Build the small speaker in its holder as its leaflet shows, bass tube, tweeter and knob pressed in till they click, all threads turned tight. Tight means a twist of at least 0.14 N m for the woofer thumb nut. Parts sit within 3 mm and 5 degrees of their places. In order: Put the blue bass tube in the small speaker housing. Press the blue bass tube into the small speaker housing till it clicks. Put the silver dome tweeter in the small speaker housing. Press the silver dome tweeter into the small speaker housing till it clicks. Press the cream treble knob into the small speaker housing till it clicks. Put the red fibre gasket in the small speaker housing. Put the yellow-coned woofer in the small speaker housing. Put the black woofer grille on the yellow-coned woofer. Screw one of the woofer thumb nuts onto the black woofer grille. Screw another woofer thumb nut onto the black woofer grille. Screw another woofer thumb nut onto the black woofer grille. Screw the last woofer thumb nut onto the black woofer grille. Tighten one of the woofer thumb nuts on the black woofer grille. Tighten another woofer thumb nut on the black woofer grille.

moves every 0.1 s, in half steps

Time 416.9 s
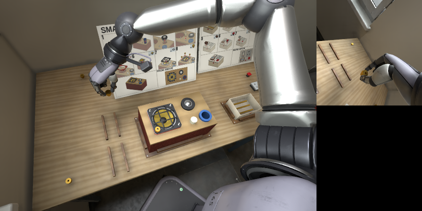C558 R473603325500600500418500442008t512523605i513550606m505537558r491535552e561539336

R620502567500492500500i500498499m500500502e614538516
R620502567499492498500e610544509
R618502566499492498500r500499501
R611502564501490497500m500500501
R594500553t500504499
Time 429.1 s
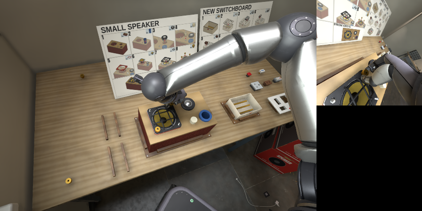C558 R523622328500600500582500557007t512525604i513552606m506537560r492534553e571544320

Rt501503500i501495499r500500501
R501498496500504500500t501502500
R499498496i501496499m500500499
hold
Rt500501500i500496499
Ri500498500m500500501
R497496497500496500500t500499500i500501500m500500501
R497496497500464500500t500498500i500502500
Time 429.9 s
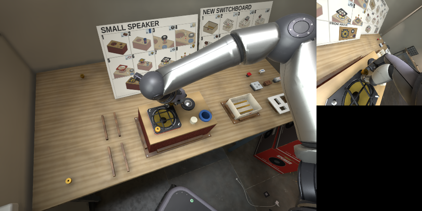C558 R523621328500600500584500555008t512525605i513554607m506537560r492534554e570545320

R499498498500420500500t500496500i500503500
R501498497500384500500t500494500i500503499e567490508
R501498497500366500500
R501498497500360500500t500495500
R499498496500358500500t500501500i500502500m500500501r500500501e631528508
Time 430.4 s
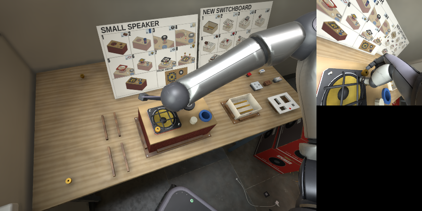C558 R523621328500600499525500597015t513520605i513557606m506537561r492534554e583543321

R501498496500358500500i500501500
R501498496500358500500t499502500
R501498496501364502500
R498500494501370502500i500499500
R496500495501374504500r500500501
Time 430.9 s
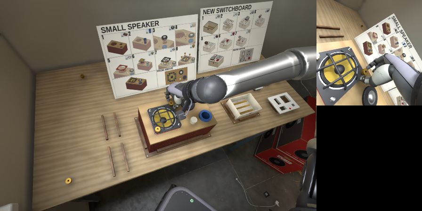C558 R524621328501600499434502575013t512522604i513558606m506537562r492534555e612558320

R494500496503376503500e564610477
R495500498503376503500m500500501
R498500501503376501500
R498498501501376502500e476460515
R497496503501374502500
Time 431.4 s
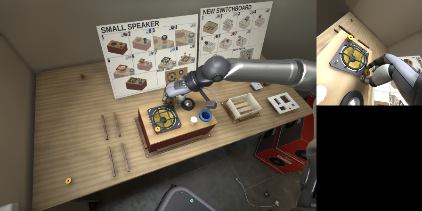C558 R524622328502600500400502497012t512522604i513557606m506537562r492534555e618568318

R496496501499372503500
R493494498499368504500
R492494496498364505500i499499500
R492494495498358505500
R493496494497356503500i500499500
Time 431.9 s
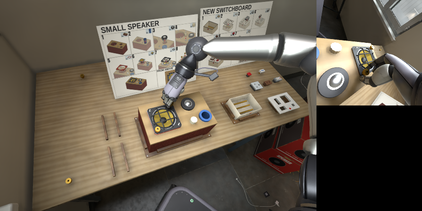C558 R524621329501600501443502418012t512522604i512557606m506537562r492534555e599554324

R493496492496356501500
R495498493498358501500
R496498495498386501500
R499498496498430501500
hold
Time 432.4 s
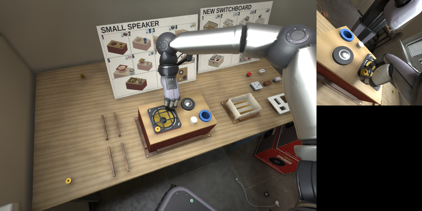C558 R522621328500600500526500404012t512522605i513556606m506537562r492534555e577552324

R503498497500490500500
hold
hold
Rt500505500i500496500
Rt500504499i500495499
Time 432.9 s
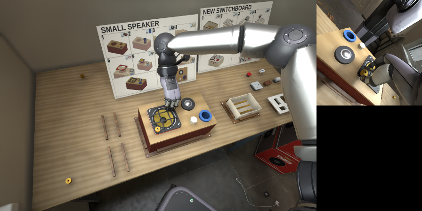C558 R523621328500600500531500405009t512524605i513554606m506537562r492534555e576552324

Rt501509498i501489497m500500498r500500498
Rt501514496i502486495m500500497
Rt502516495i503486495r500500497
Rt502516495i503486495m500500497
R501498497500508500500t503516495i502486495r500500498
R502498499502544499500t503514495i501487495m500500497r500500498e536510506
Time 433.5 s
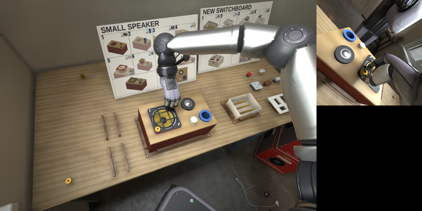C558 R522621328500600500530500405005t511527604i514550605m506537558r492534552e576552324

R502498499502584499500t504515495i502486495r500500498
R502498499500614500500m500500497r500500498
R504498499498626501500r500500498
R504498499498630501500i501485494m500500498r500501498
R503498497498622501500
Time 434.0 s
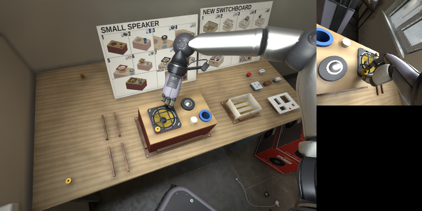C558 R522621328500600501460501408004t510527604i515551605m506537555r492534549e594554324

R502498495499586503500t506515495m500501498r500501498
R501498496499548503500
hold
R500498494
hold
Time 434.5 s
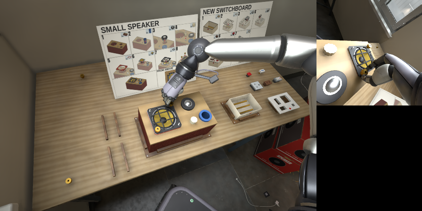C558 R522621329500600500428500430005t511527604i513550605m506538553r492535547e604556323

Rt506515495i502486495r500501500
hold
R502498495500524500500
R505498496499564498500t506514495i502487495
R505500496499598498500t506514496i502488496e579554477
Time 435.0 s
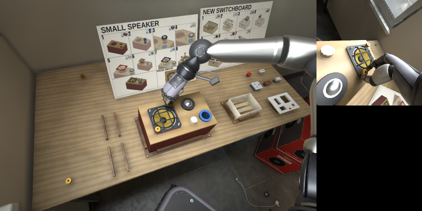C558 R523621329500600501420501440005t512527604i513551605m506538553r492536547e607557322

R504500492500614500500t505512496i502488496
R501498491501620502500t504513496i502485495
R498498490499622503500t504511497i503485495
R497496492499610504500i502486495
R497496492501576504500t504510497i502487495
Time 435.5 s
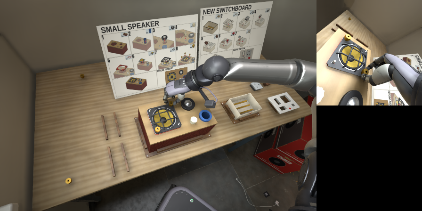C558 R523621328502600499401502517005t513528604i513552605m506538553r492536547e619571318

Rt503509497i502488496
hold
R499498496501504502500t503513496i503485495
Rt503514495i503484494
Rt503515495i503483494
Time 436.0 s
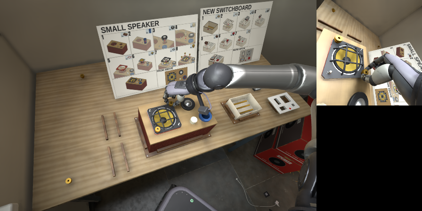C558 R523621328500600500406500533005t513527604i514552605m506538553r492536547e620573317

R498498494500502500500i502483494
R498498494499532498500
R498498494499570498500t503514496i501486495
R500498494499602498500t503511497i501488496e447406524
R500498494502620499500t503509498i501490497
